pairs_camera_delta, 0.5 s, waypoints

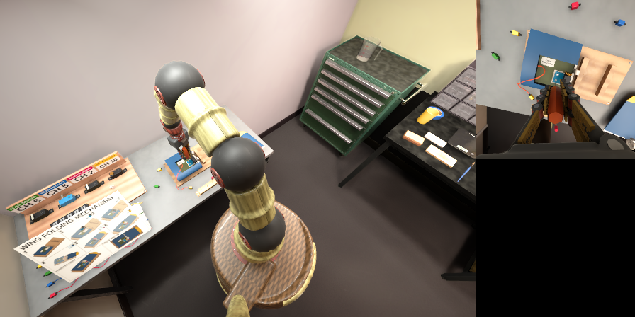R -290 -20 1065, 1 54 84, 56 -70 44, 21. Base. Camera 1046, 0 -52 -85

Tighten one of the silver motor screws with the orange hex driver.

position x=-1 y=+1 z=-7 rotation rx=+0.0 ry=-19.3 rz=-31.6 grip=-8 | base forward=+0 left=+0 turn_left=+0.0
